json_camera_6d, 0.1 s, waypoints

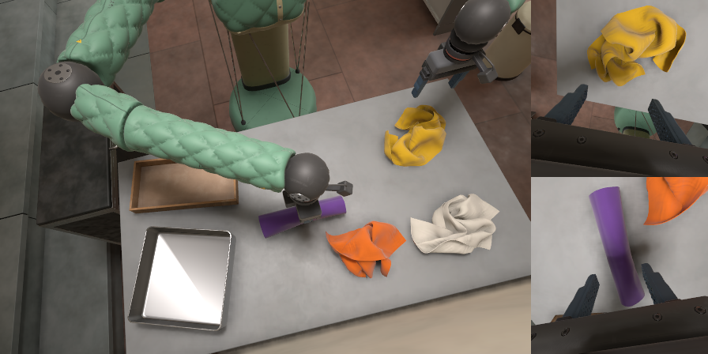R 94 72 729, 10 35 93, 22 91 -36, 63. L 443 -235 761, 11 35 93, -97 25 2, 89. Base. Camera 830, -10 -35 -93
{"right": {"position": [0.094, 0.072, 0.729], "rotation": [0.970, -0.242, -0.016, 0.220, 0.906, -0.361], "gripper": 0.063}, "left": {"position": [0.443, -0.235, 0.761], "rotation": [0.223, 0.905, -0.362, -0.969, 0.247, 0.021], "gripper": 0.089}, "base": [0.000, 0.000, 0.000]}

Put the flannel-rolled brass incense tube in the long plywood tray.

{"right": {"position": [0.103, 0.085, 0.764], "rotation": [0.970, -0.244, -0.022, 0.219, 0.906, -0.361], "gripper": 0.076}, "left": {"position": [0.443, -0.235, 0.761], "rotation": [0.226, 0.904, -0.363, -0.969, 0.248, 0.014], "gripper": 0.089}, "base": [0.000, 0.000, -0.001]}
